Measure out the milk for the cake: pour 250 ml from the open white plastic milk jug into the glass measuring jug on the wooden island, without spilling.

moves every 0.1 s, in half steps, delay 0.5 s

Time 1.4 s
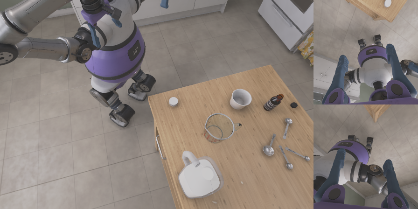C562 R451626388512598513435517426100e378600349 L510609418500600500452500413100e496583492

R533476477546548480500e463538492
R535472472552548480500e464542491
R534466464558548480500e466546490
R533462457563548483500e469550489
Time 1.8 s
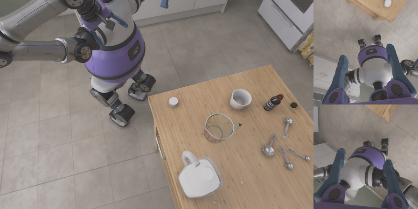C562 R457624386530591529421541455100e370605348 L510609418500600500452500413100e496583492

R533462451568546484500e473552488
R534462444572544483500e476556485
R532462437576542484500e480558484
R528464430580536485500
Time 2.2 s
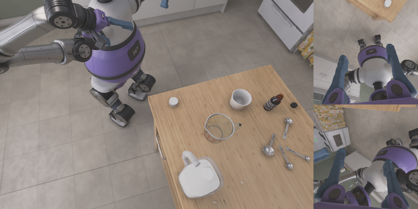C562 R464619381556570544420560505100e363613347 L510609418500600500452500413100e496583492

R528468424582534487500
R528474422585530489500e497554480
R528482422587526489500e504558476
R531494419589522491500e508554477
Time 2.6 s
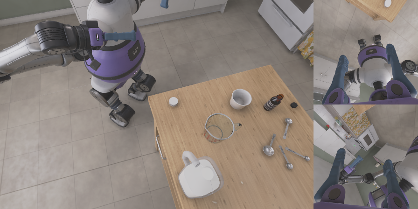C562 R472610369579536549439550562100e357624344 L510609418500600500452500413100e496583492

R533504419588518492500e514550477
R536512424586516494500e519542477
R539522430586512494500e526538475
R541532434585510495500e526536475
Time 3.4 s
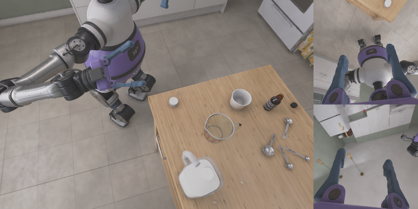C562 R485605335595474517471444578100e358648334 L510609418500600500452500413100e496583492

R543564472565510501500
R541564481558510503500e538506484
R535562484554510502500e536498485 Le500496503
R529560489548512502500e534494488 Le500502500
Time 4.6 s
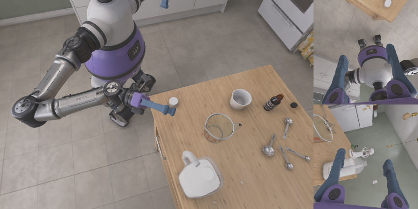C562 R510641315591491459474412461100e381656322 L510609418500600500452500413100e496582492

R498520496513508501500e510492498
R497516497508508500500e507492498
R499512499504506501500
R500506500503504500500
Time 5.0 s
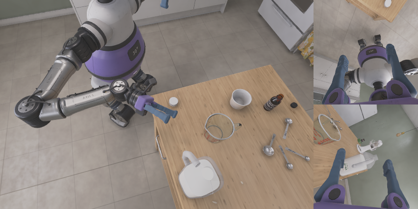C562 R511650314586501450470420448100e386653320 L510609418500600500452500412100e496583492

hold
R500500500
hold
hold
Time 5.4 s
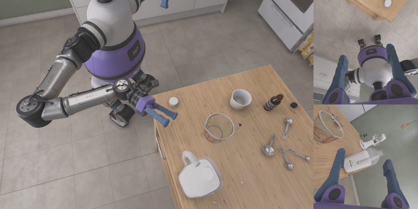C562 R511654313583505444467424444100e388651320 L510609418500600500452500412100e496583492

R500500497504502501500
R501502496507506501493
R504502490514510500500
R505502486520516500486
R504502484524520498500
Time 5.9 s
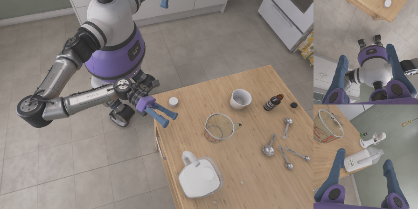C562 R511654313582506443466425443100e389651320 L510609418500600500452500413100e496583492

R505502483527520495492
R507502484527520492500
R505502483527522489493
R505502483525522485500
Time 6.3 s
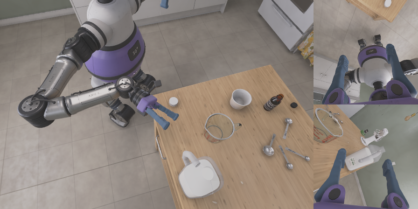C562 R511655312579511439463430439089e391650319 L510609418500600500452500413100e496583492

R507502484524522484492e528488499
R508500483521520481500
R507500481518520481493
R507502481516522480500
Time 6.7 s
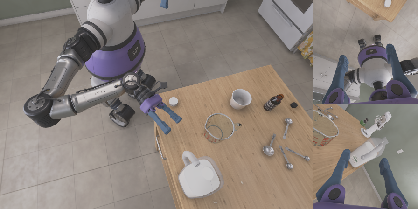C562 R513655308570521431450444433074e398647319 L510609418500600500452500413100e496583492

R507504481515522476493
R508504483511520474500
R508504480508520474500
R508504480506520476500
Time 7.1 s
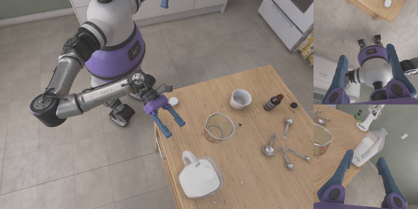C562 R514655304561524425434464435059e404645319 L510609418500600500452500413100e496583492

R507504481505518477500
R504504487502512483500
R503502491500506489500
hold
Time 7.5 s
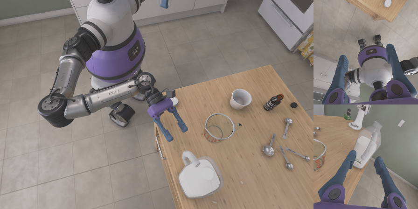C562 R516656300553522418419484444050e410646319 L510609418500600500452500413100e496583492

R501500499500502500500
hold
hold
R501502496496500499500
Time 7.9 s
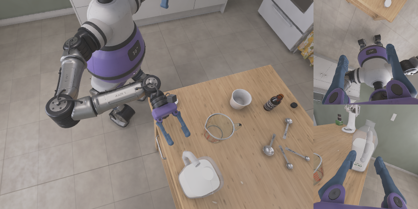C562 R517657296546518413412499453050e416648319 L510609418500600500452500413100e496583492

R505506489491500495500e500498500
R512512476487500493500e506506500
R519514463484500493500e511516500
R523518453489500495500e516514501
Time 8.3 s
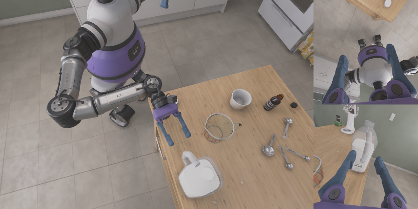C562 R517657296545517412411499454050e417648319 L510609418500600500452500413100e496583492

R523514450493500496500e513508501
R522508457
R519506463499500499487
R513502471
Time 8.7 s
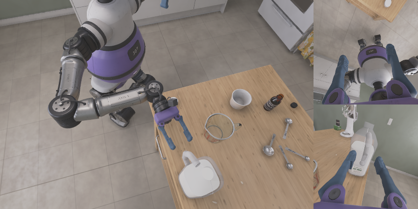C562 R519659292545509411411499455050e417649319 L510609418500600500452500413100e496583492

R508500483500500500485
R505500491
R503500491
R501500490
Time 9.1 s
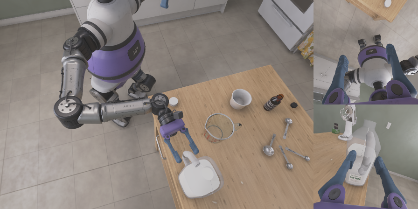C562 R524661282545503411411500455050e420651319 L510609418500600500452500413100e496583492

R500502489500502500482
hold
R500504492
hold
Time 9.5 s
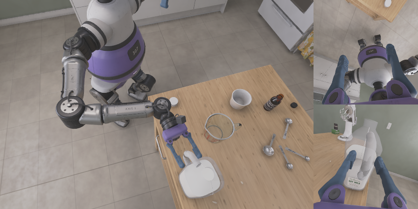C562 R526661279546503411411500454046e422652319 L510609419500600500452500413100e496583492

hold
R500502497501500501490
R500502497501500501490
R503502497500500500489
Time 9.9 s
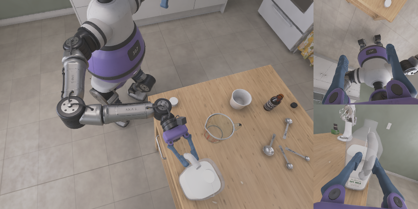C562 R527661278545502411411500455020e422652319 L510609418500600500452500413100e496583492

hold
hold
R503500500
hold
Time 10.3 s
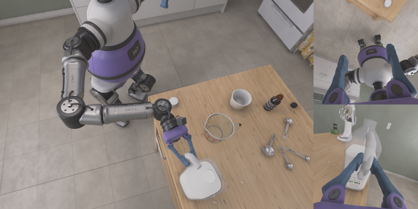C562 R526661277545503411411500455011e422652319 L510609418500600500452500413100e496583492

hold
R503494500
R503484500
R503468500
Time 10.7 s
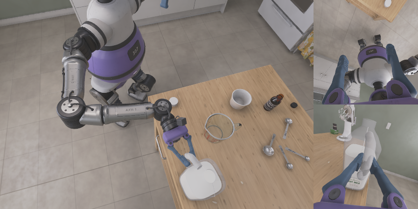C562 R526661277545503411411500455007e422652319 L510609418500600500452500413100e496583492

R500448503
R497432506e496476502
R497426506e500474503
R499436504
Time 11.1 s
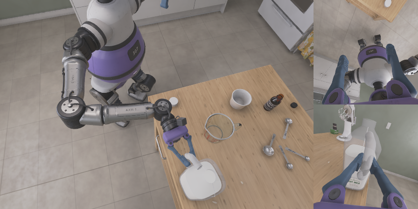C562 R526661277545503411410500455007e422652319 L510609418500600500452500413100e496583492

R499460501
R499474501
hold
hold
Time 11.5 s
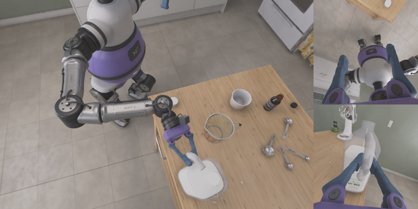C562 R527654277545508411411498455007e422649320 L510609418500600500452500413100e496583492

hold
hold
hold
R496484504
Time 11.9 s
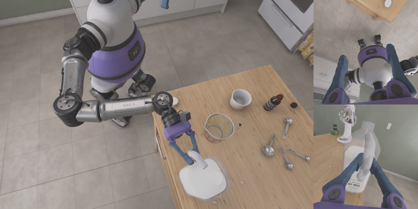C562 R527649276545507411411499455007e422646320 L510609418500600500452500413100e496583492

R496480507
R496478507
R497480506490500493500
hold
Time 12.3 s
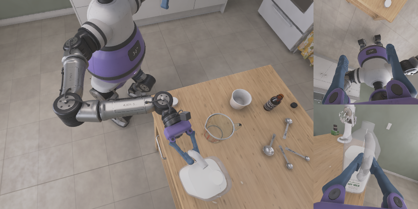C562 R527649277545507411411499455007e422646320 L510609418500600500452500413100e496583492

hold
hold
R496482504491500492500
R496480507
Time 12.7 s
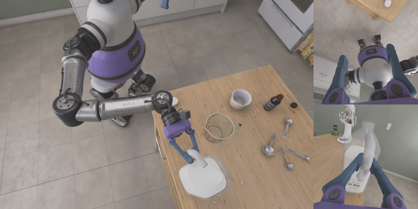C562 R527648277545506411411499455007e422646320 L510609418500600500452500413100e496583492

R493478513491498495500
R491474519493494496500
R485470530493490496500
R483470541496486496500
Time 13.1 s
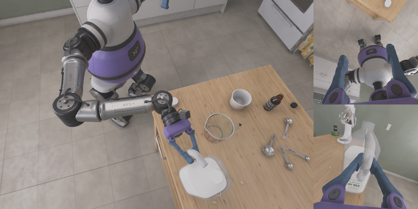C562 R527648277545506411411499455007e422646320 L510609418500600500452500413100e496583492

R480474550500482500500
R479474554501478501500
R477476559502476504500
R480478558504476507500e458490501
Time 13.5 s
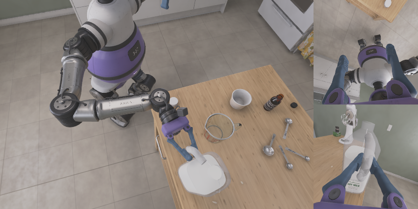C562 R525646280548505412412499452007e420646320 L510610418500600500452500413100e496583492

R486484556507476510500
R489486553507476510500
R491488547506476511500
R495488543506476514500
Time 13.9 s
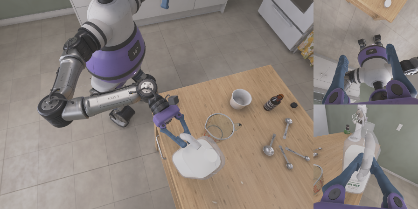C562 R521644291560514421421498439007e411645319 L510609418500600500452500413100e496583492

R498488540507478515500
R501490537507478515500
R505490532506478517500
R506492528506478520500
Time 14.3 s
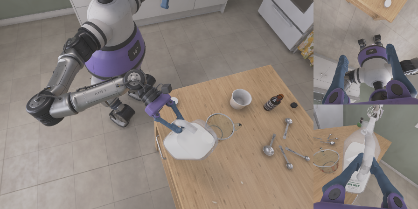C562 R518643302571530436434495425007e403643319 L510609418500600500452500413100e496583492

R509492528506480520500
R511492527506480520500
R513494524505480521500
R515496519505482524500e544472509
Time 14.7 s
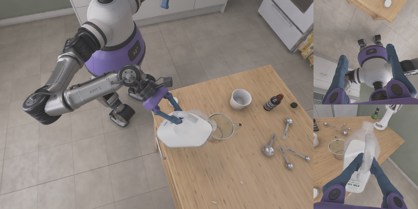C562 R518644310574547452450492414007e401641320 L510609418500600500452500413100e496583492

R520498516503482525500e553470511
R522498515502484527500e560476513
R522500512501486525500e560476516
R521500509502488524500e558478517
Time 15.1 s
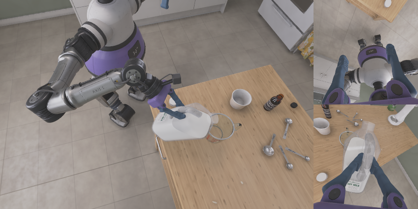C562 R520645315571563468466490406007e406637320 L510609418500600500452500413100e496583492

R519498507502490521500e560478518
R516500507500494520500e551480519
R510498504499496516500e543486516
R507496504499498510500e533488512
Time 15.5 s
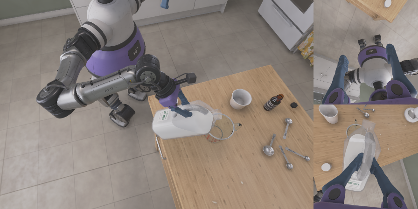C562 R526647318560577478482487403008e416633322 L510609418500600500452500413100e496583492

R503492503499500507500e524490509
R500490503500500506500e520490508
Re514492508
hold
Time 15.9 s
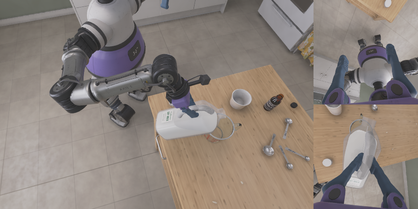C562 R531649318549586483490486401008e427630326 L510609418500600500452500413100e496583492

hold
hold
hold
R494490503
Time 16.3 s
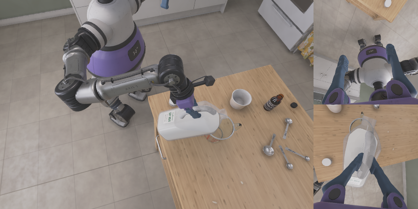C562 R532650318546587484492486401008e431629327 L510610418500600500452500413100e496583492

R494492503
R494492503
hold
R496488504502500504500
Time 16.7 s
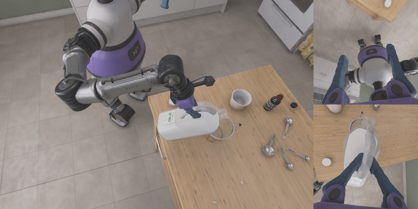C562 R532650318546587483492486401008e431629327 L510609418500600500452500413100e496583492

R496488504503500506500
hold
Re504490504 L497494503
R494488503e503482503 L497486503e500488500
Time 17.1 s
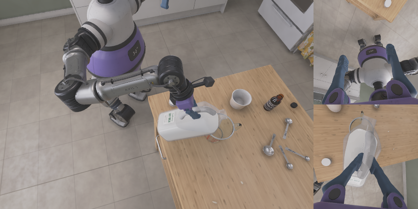C562 R532651318546587483492486401008e431629327 L510609418500600500452500413100e496583492

R494488503500500506500e501478501 L497478503e500478500
Re501476499 L497474503e500472500
R496490504502500504500e498476496 L499470504e500468500
R496488504502500504500e496474496 L499464504e501466501
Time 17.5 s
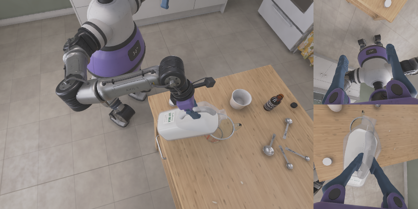C562 R532651318545588485492487401008e432629327 L510609418500600500452500413100e496583492

Re497472497 L497460503e501462501
R496488504500500506500e496470496 L497460503e500460500
Re497472494 L497462503e499460501
Re497474497 L497462503e499464501
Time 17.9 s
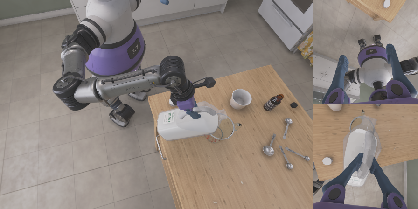C562 R532651318544588485492487401008e431626326 L510604418500600500452500413100e496579492

R494486503e496480499 L499464504e498478496
Re494470497 L499468504e503466500
Re497468497 L497474503e503462506
R494488506 L496482504e502476504
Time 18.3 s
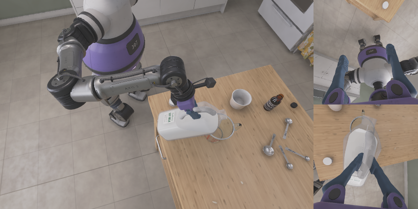C562 R532651318544589485492487401007e430621325 L510596418500600500452500412100e496570492

Le500490500
hold
L499496504
hold
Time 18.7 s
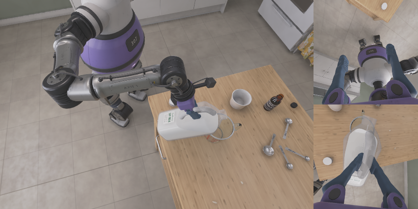C562 R532651318544589485492488401007e429617324 L510589418500600500452500413100e496564491

hold
hold
R497486503502500504500
R497486503502500507500
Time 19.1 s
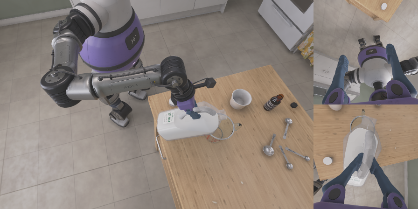C562 R532651318543589485492488401007e429615323 L510587418500600500452500413100e496560492

R496486504500500508500
R494486503500502511500
R496484502502502516500
R499484501503502517500
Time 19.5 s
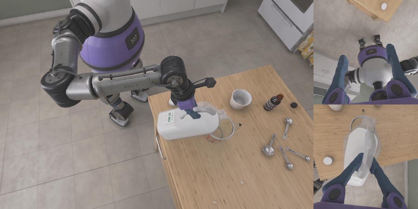C562 R532651318543589486492488401007e429615323 L510587418500600500452500413100e496560492

R497484503502500518500
R497484503502500518500
R497484503502502516500
R497486503502502513500
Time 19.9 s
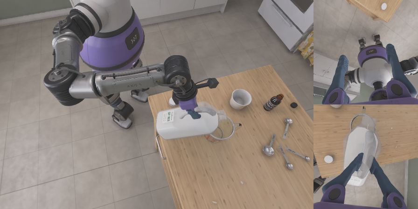C562 R532651318538592486492488401007e431614324 L510587418500600500452500413100e496560492

R497486503500500511500
hold
hold
hold
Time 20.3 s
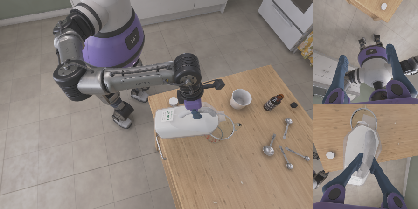C562 R533650318528595488493489401008e438612327 L510587418500600500452500413100e496560492

hold
hold
R496488504500500506500
hold
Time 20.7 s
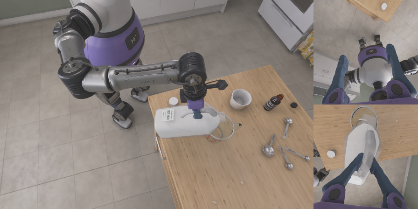C562 R533650318524596488493489401008e441612329 L510587418500600500452500413100e496560492

hold
hold
hold
hold
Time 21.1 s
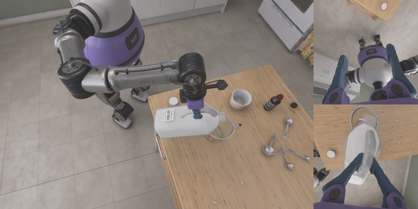C562 R533650318524596488493489401008e441612329 L510587418500600500452500413100e496560492

hold
hold
hold
hold
